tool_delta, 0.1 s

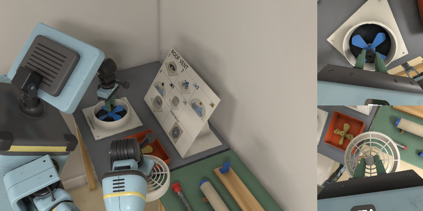R -56 935 755, 21 90 38, 87 1 -49, 27. L -226 1047 1215, 0 100 0, -39 0 -92, 26. Base. Camera 1118, 0 65 76, 100 1 0

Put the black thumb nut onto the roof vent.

R500500499500500500489 L499500500500500500515 B500500500
